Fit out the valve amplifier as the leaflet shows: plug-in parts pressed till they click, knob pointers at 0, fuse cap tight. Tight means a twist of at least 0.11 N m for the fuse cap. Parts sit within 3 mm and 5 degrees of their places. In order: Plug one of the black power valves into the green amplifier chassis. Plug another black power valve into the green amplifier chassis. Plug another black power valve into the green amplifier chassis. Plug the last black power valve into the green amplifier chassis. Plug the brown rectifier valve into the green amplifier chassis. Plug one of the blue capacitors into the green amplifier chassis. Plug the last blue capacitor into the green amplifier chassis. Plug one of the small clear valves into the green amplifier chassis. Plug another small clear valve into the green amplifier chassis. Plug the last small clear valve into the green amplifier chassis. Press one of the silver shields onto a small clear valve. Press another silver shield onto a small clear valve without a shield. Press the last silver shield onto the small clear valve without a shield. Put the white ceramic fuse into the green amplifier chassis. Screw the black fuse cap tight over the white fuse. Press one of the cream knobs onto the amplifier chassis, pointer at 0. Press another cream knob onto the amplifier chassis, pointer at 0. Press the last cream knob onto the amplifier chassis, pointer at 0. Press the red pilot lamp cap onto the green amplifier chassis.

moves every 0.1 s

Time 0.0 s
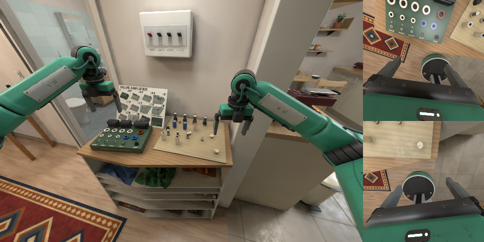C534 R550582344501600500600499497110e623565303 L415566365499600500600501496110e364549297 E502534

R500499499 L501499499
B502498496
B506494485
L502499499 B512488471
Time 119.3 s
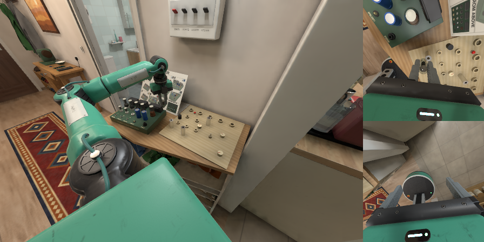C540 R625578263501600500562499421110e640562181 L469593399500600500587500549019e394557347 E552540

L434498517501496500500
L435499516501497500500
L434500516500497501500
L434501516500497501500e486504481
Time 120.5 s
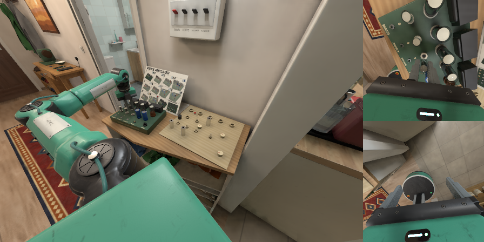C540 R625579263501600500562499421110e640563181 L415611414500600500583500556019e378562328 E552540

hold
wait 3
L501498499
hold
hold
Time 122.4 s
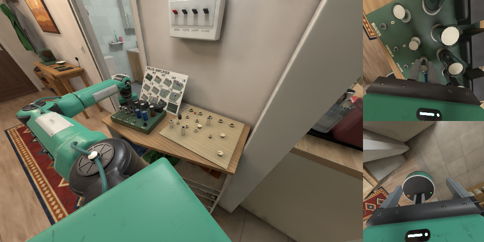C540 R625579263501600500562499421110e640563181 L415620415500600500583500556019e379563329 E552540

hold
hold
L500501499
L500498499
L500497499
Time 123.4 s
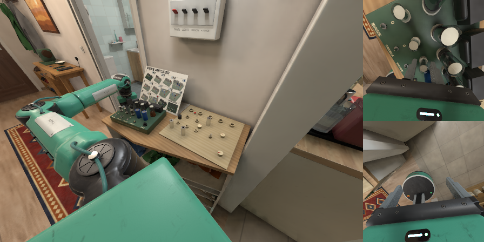C540 R625579263501600500562499421110e640563181 L415620414501600500583500556029e379562328 E552540

hold
L500498498
L500491498
L500482498
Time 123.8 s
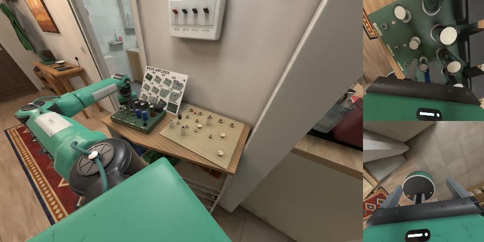C540 R625579263501600500562499421110e640563181 L415618414500600500583500556029e379562328 E552540

L500467499e501501501
L500456498
L502456498
L507465496
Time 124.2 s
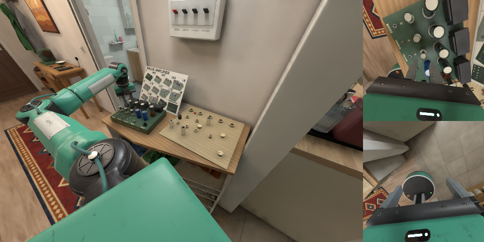C540 R625579263501600500562499421110e640563181 L416602414500600500583500556029e379561329 E552540

L524476492500499500500
L541485487500498500500e506501509
L554491483500497500500e510501515
L561493481500496500519e512500517
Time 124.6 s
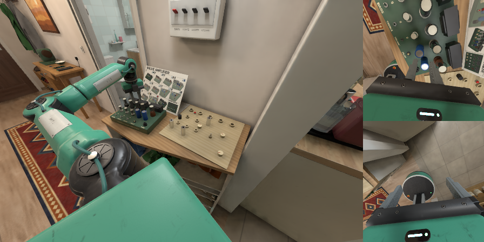C540 R625579263501600500562499421110e640562181 L434596409500600500581500559029e381561332 E552540

L563496480500496500500e515495521
L564499480500496500500e518496523
L563505480499496499500
L563509481500496499500
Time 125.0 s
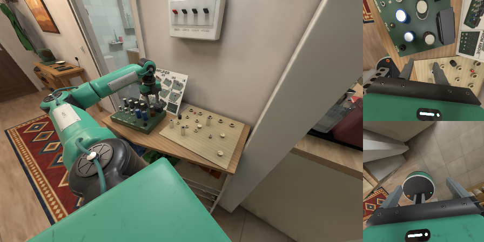C540 R625579263501600500562499421110e640563181 L460597401500600500577500564048e388560341 E552540

L560519481500496499500
L555526482500497499500
L542532486
L528535491500499500500
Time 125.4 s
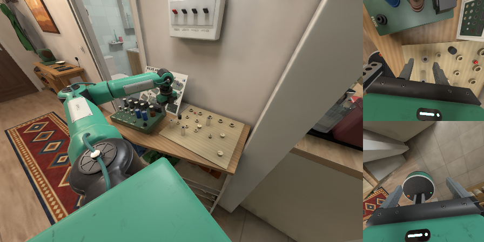C540 R625579263501600500562499421110e640563181 L480609395500600500575500566048e396557350 E552540

L513529495
L504519498
L500508499500500499500
hold
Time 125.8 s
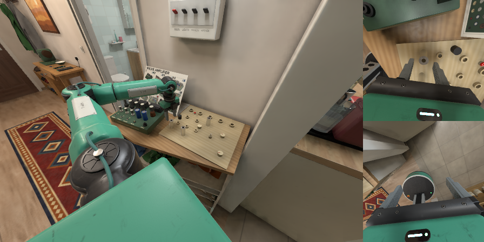C540 R625579263501600500562499421110e640563181 L483616394500600500574500567048e399557352 E552540

hold
L499506498
L498514497
L498522497
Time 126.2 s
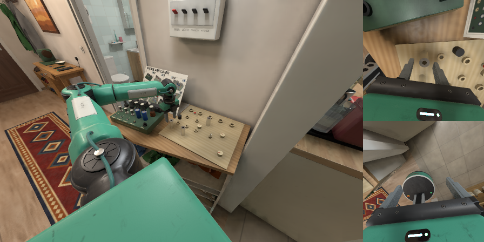C540 R625579263501600500562499421110e640563181 L482620394500600500574500567048e398557352 E552540

L499526498
L500523499
L500515499
L499507499
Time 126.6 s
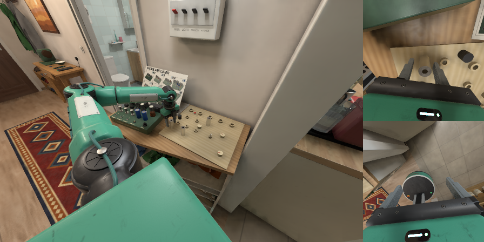C540 R625579263501600500562499421110e640563181 L482629393500600500574500567048e399557353 E552540

L500503499
hold
hold
L499499498500500500460
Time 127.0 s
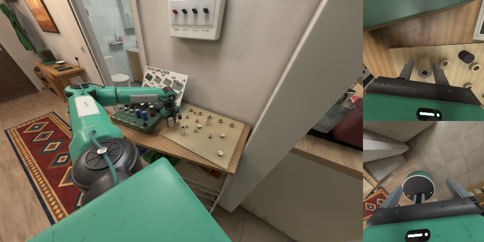C540 R625579263501600500562499421110e640563181 L482630394500600500574500567048e400557353 E552540

L499498498500500500460
L500498499500500500460
L500498499
L500498499
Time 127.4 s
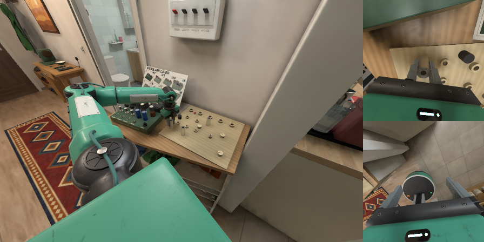C540 R625579263501600500562499421110e640563181 L482630394500600500574500567025e400557353 E552540

L500493498
L500486498
L499475498
L499469499
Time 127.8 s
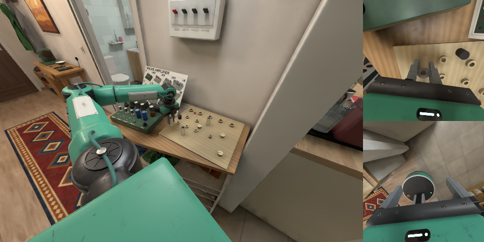C540 R625579263501600500562499421110e640563181 L482623393500600500574500567025e399557352 E552540

L500472499
L500481499
L500490499
hold
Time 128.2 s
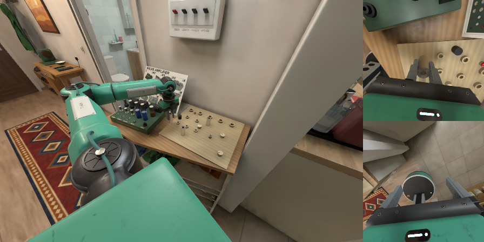C540 R625579263501600500562499421110e640563181 L482616394500600500574500567025e398556352 E552540

hold
hold
L499491499
L497482499e500503500
L489470502e496503496
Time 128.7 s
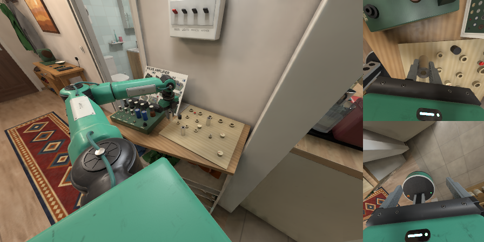C540 R625579263501600500562499421110e640562181 L481613394500600500574500567025e398556351 E552540

L478461506e492503491
L464457511e487502487
L454461514e486505485
L447469516
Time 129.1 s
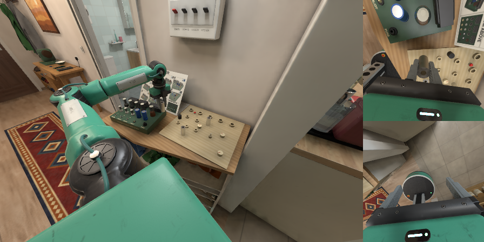C540 R625579263501600500562499421110e640562181 L468597399501600500574500567025e392558346 E552540

L443476518
L440483519
L440488520
L439493520
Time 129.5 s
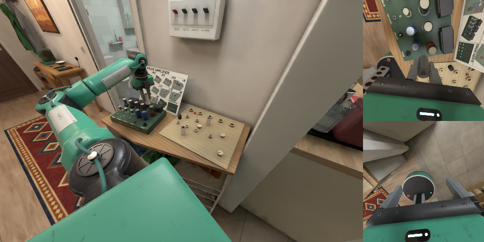C540 R625579263501600500562499421110e640563181 L444589407501600500575500567025e386559338 E552540

Re500501501 L439497520e489489486
L438499520
L439500520
L438502521
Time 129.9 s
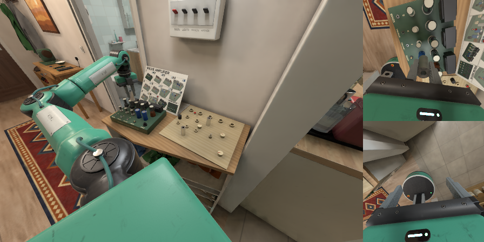C540 R625579263501600500562499421110e640563181 L419589416501600499574500567025e382556333 E552540

L439504521
L444505519e503499505
L452507516e504502505
L468512511
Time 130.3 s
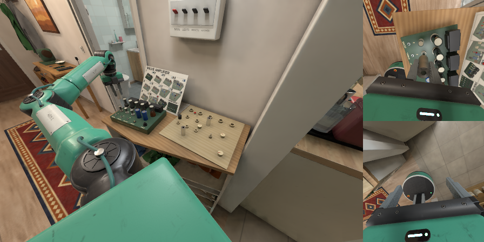C540 R625579263501600500562499421110e640563181 L396592424501600499574500567025e382556334 E552540

L482517506
L493518502
L498514500
L500507499
